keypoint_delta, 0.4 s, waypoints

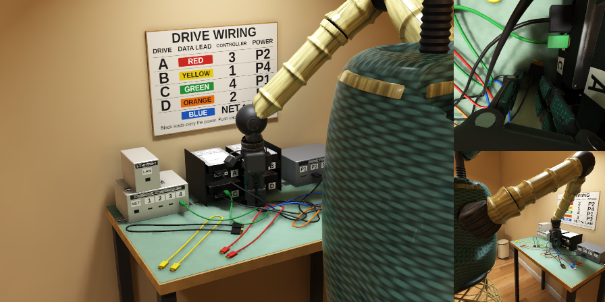R 61 597 1445, 3 100 6, -12 -5 99, 33. Base. Camera 619, -1 30 95, 100 3 0

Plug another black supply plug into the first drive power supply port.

R500501500499499511501500489 B500500500
